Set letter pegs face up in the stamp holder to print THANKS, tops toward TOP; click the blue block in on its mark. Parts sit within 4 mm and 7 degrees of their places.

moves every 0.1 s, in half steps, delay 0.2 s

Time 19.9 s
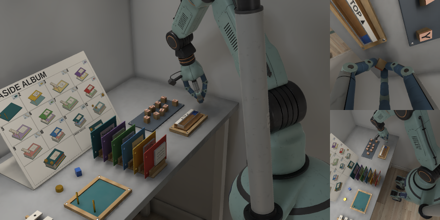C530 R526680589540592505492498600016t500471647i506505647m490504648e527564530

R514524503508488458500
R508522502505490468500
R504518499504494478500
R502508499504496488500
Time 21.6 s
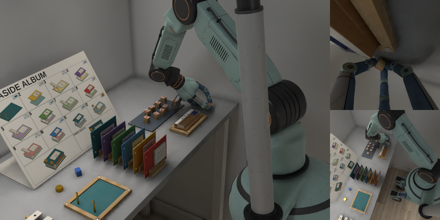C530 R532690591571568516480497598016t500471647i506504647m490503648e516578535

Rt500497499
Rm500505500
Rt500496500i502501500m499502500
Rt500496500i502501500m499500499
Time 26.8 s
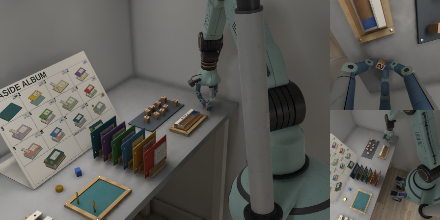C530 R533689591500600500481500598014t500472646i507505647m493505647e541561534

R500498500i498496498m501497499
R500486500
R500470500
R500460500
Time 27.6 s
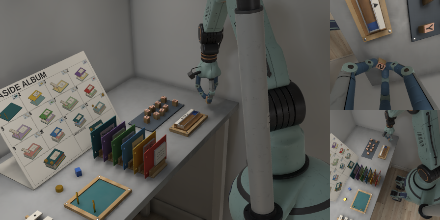C530 R532678590500600500489500599014t500472646i507505647m492505647e542556527

R468488442500594500500
R466494439500600500500
R466496436500602500500
R466498436498602501500
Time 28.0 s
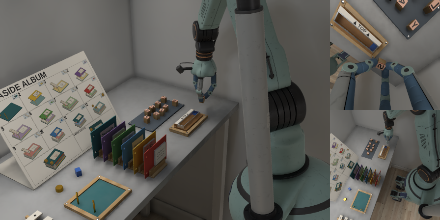C530 R525675578500600501551499586014t500472646i507505647m492505647e540550518

R467500438498602501500
R466502439500602500500
R465504437500602500500
R466508436500604500500
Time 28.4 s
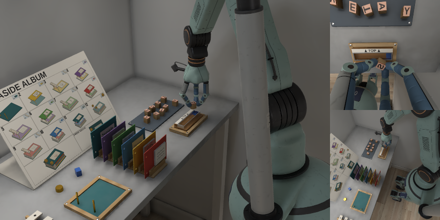C530 R517675565500600501596500527014t500472646i507505647m492505647e538547510

R468512439500600500500
R473510453500580500500
R481504465498560501500
R490502482498532501500
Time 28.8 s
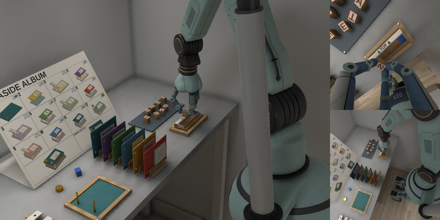C530 R510677552501600501591500458014t500472646i507505647m492505647e536545505

hold
R500500500
hold
hold
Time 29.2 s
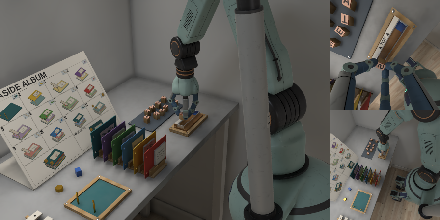C530 R509677550500600500584500446014t500472646i507505647m492505647e536545505

hold
R498510501498504497500
R498520504496504493500
R497520502497502495500
R499514498
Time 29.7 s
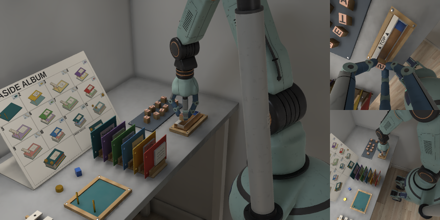C530 R509680550503600498583496445014t500472646i507505647m492505647e534546507

R499512498
R500512500
R499512498
R498510497
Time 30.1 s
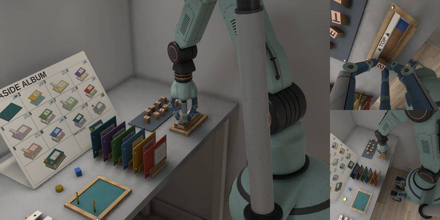C530 R509682550503600498583496444014t500472646i507505647m492505647e533548509

R498506497
hold
R500502500
hold
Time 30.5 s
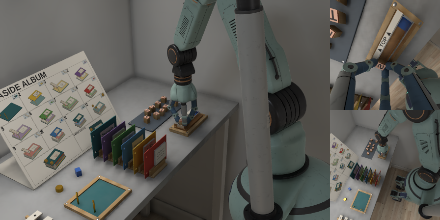C530 R508684549503600498583496444014t500472646i507505647m492505647e532549510

hold
Rt500496500i502501500m498501500
Rt500497499
hold
Rt500497499i502501500
Rt500495500i501500500
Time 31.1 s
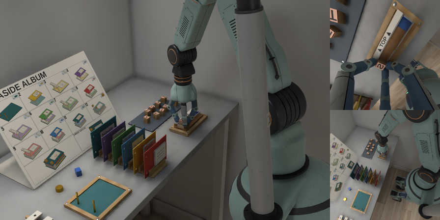C530 R508684549503600498583496444018t500470645i509506647m491506647e532549510

Rt500496501m499501501
Ri499500500m499500500
hold
hold
R500484500
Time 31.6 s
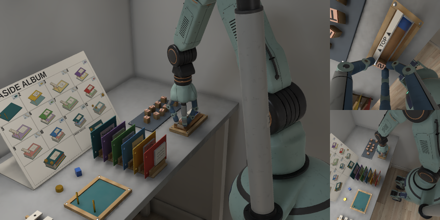C530 R508684549503600498583496444022t500465646i509506647m490506647e532549510

R498468504t500499501m501500500
R489470522500502500500i501500500m501500500
R475482546501504502500m500500499
R461490567501504502500m499500500
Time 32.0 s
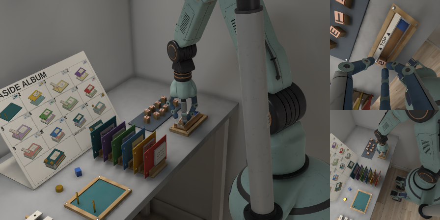C530 R507679551503600498583496444022t500465647i509506647m491506647e534547508

R453494580501504502500i501500500m499500500
R450498587501504502500
R450500590502504503500
R450508587502504503500
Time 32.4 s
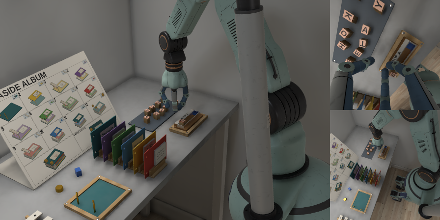C530 R498677568502600498581497441023t500464647i510506647m490506647e529553516

R452514586504506502500
R461522570
R472526551501502502500
R486518526501502502500
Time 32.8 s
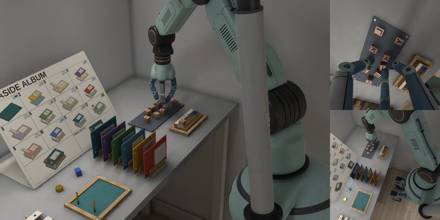C530 R488680586501600499579499439023t500464647i510506647m490506647e524564527

hold
hold
hold
R498510501501498502500
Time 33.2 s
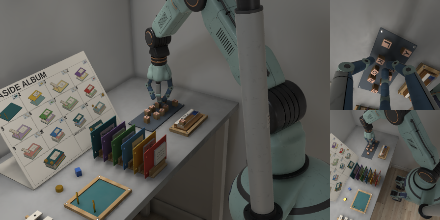C530 R487682589500600500578500438023t500464647i510506647m490506647e522567530

R498520501
R500524500
R500520500
R500512500
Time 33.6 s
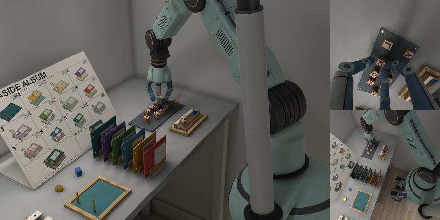C530 R486686589500600500579500439023t500464647i510506647m490506647e522568531

hold
hold
Rt500505500i498499500m502499500
hold
Rt500505500
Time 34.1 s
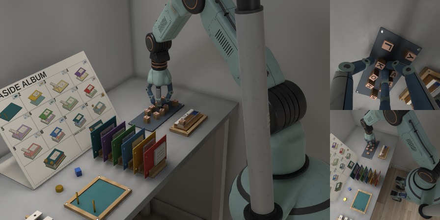C530 R486687589500600500579500439022t500465647i510506647m490506647e521569531

Rt500504500i498499500m502499500
hold
hold
Rt500503499i499498499m502498499
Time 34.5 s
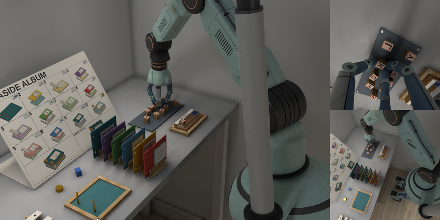C530 R486687589500600500579500439016t500471647i508505647m492505647e521569531

Ri498497498
Rm502497498
Ri497497498
Ri497496498
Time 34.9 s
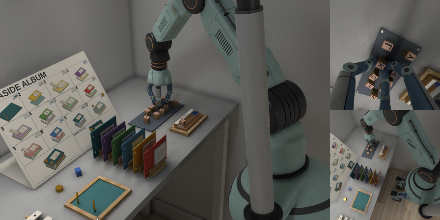C530 R486687589500600500579500439015t500471647i507504647m493504647e521569531

Ri497497499m501497499
R500498500
R500486500
R500472500
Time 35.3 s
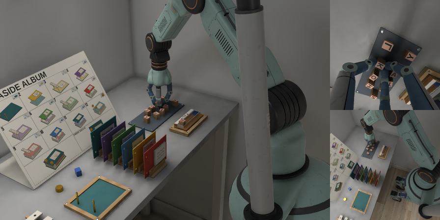C530 R486687589500600500579500439014t500471647i507503647m492503647e521569531

R500462500
R502458496
R514462478
R530472458500498500500
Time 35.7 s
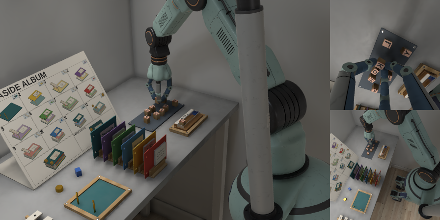C530 R487678588499600500579501439014t500470647i507503647m492503647e523565528

R543482439500494500500
R553490428500494500500
R555496421499494498500
R559500419499494498500
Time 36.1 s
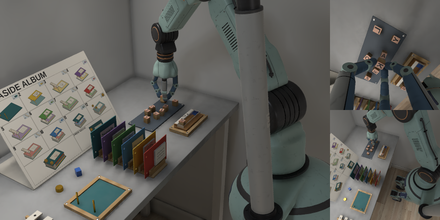C530 R495675577499600501581501441014t500470647i507503647m492503647e529555519

R557506420499494498500
R555512421499494498500
R544512436
R532506454500496500500
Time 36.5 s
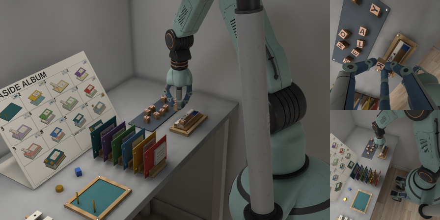C530 R507676559500600501583501445014t500470647i507503647m492503647e535547509

R516502477
hold
R500500500497500499500
hold
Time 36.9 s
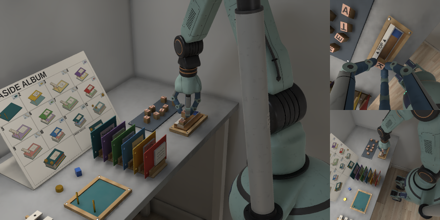C530 R511677553500600501584501446014t500470647i507503647m492503647e537545506

hold
R500510500502500499500
R502518499502498499500
R501518497
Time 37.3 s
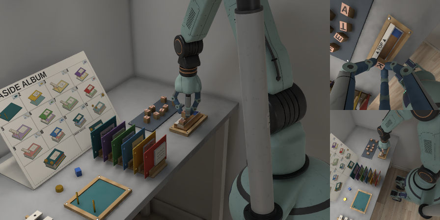C530 R511678553500600501584500446014t500470647i507503647m492503647e536546507

R499514498
R500512500
R500512500
R499512498
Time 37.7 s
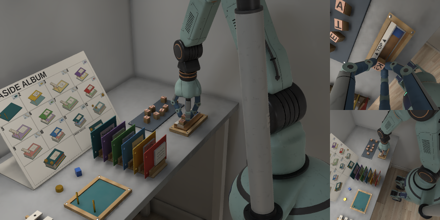C530 R511681553500600501585500447014t500470647i507503647m492503647e535547509

R498510497
R499506498
R499504498
hold
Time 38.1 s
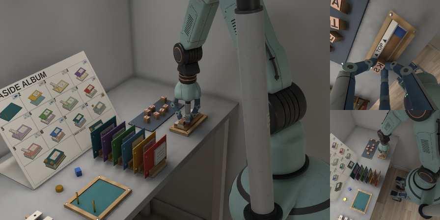C530 R511684552500600501585500447014t500470647i507503647m492503647e534548510

hold
hold
Rt500497499i502501500m498501500
Rt500498499
Rt500498499
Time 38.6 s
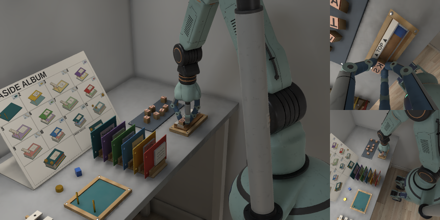C530 R511684552500600501585500447015t500470647i507504647m492503647e534548510

Rt500495500i502501500
Ri502501500m499501500
Ri502501500
Rt500499500i501501500m500501500
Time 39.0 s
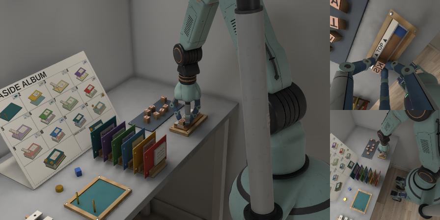C530 R511684552500600501585500447021t500465646i509505647m490504647e534548510

Rm500501500
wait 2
R500484500
R498468501500496500500
R489472505499476498500
R477484509499452498500
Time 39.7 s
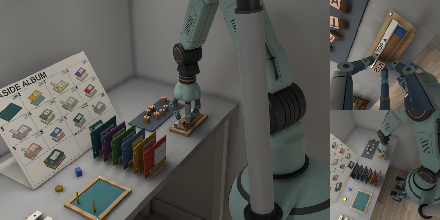C530 R511681552500600501585500447023t500464646i510506647m490506647e535546508

R466492511500426500500
R459494514500410500500
R455496516500404500500
R454498514498404501500
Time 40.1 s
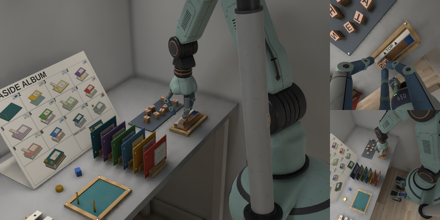C530 R505678554500600501599500487023t500464646i510506647m490506647e533547508

R456498513498402501500
R457498515500404500500
R455500516500404500500
R455500516498402501500
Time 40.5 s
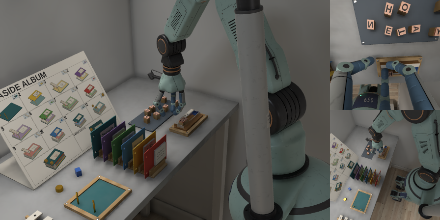C530 R494677558500600501577499564023t500464646i510506647m490506647e529550510

R455500516498402501500
R457502515500402500500
R454504514500402500500
R454504514500402500500
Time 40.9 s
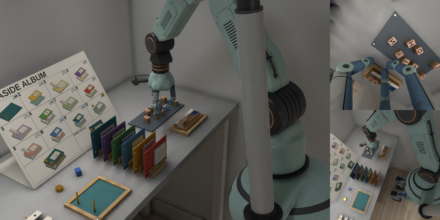C530 R485677562500600500514500599023t500464646i510506647m490506647e525554513

R455508516500402500500
R459512514500406500500
R465520512498422501500
R474524508499444503500
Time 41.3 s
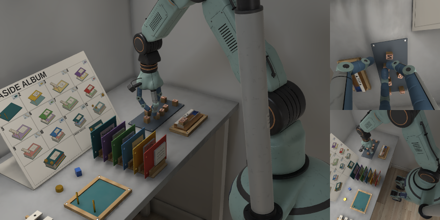C530 R476679564500600500452500588023t500464646i510506647m490506647e519559516

R486516505501470502500
hold
hold
hold
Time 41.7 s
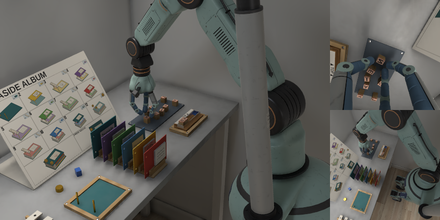C530 R471682566500600500425500566023t500464646i510506647m490506647e517562518

hold
R502510499
R501522497499502498500
R501524497
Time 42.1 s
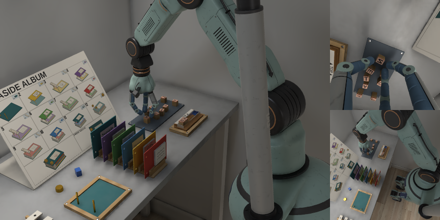C530 R471683566499600500425499566023t500464646i510506647m490506647e516562519

R500520500
R500512500
hold
R500500500
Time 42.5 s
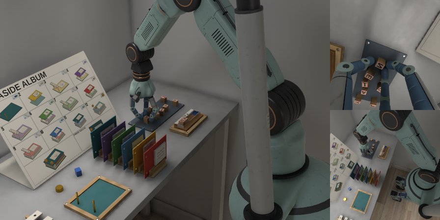C530 R471687566500600500425500567023t500464646i510506647m490506647e515564520

hold
Rt500503501i498499500m502499500
hold
Rt500504500m502499500
Rt500505500i498499500m502499500
Rt500505500
hold
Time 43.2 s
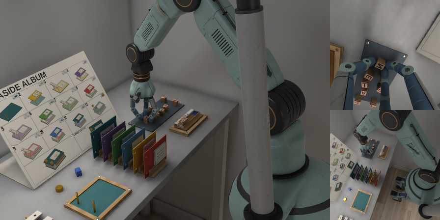C530 R471687566500600500425500567018t500468647i508505647m492505647e515564520

Rt500503499
Rt500504499i498499499m502499499
Ri498498498m503498498
Rt500504498i498497498
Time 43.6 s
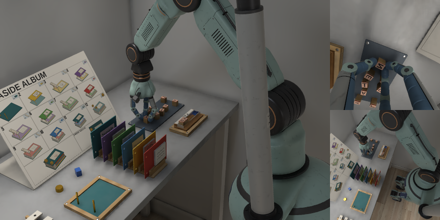C530 R471687566500600500425500567015t500471647i508505647m492505647e515564520

Rm503497498
Ri498496498m503496498
hold
R500498500
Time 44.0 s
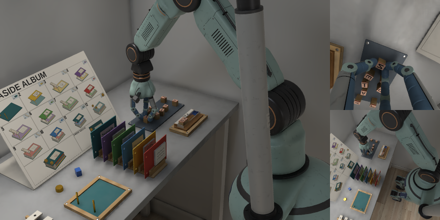C530 R471687566500600500425500567014t500471646i507504646m493504647e515564520

R500486500
R500472500
R500460500
R504456499
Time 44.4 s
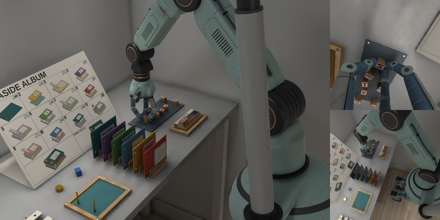C530 R471685566500600500425500567014t500471646i507504646m493504646e516563519

R527462496500496500500
R556472493500494500500
R584480489500490500500
R601490485500488500500
